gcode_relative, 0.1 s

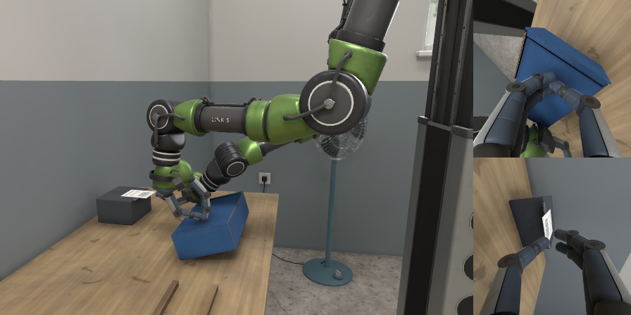R 616 -114 92, 99 -7 -14, 14 -1 99, 8, tips 0 -13 146, 12 12 147, -12 12 146. L 448 60 97, -48 -23 -85, 77 36 -53, 0, tips 0 4 144, 12 -3 146, -12 -3 146. Base. Camera 248 768 396, 16 -96 -22, -99 -16 0

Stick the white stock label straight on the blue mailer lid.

T1 G91 G1 X0.0 Y0.0 Z0.0 A0.0 B0.0 C0.0 S8.7
T2 G91 G1 X0.0 Y0.0 Z0.0 A0.0 B0.0 C0.0 S0.3
